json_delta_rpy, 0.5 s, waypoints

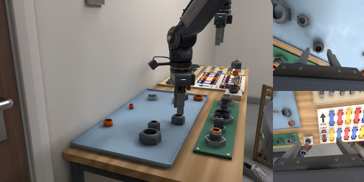R 372 -404 1056, 1 0 -100, 0 -100 0, 110. L 433 42 880, 0 0 -100, 42 -91 0, 53. Base. Camera 240 806 1164, 39 -88 -28, -91 -41 -1

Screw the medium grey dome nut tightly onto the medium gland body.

{"right": {"position": {"x": 0.1, "y": 0.0, "z": -0.1}}, "left": {"position": {"x": 0.1, "y": 0.7, "z": -33.5}, "rotation": {"roll": -0.2, "pitch": -0.2, "yaw": 0.1}}, "base": {"forward": 0.1, "left": -0.1, "turn_left": 0.0}}
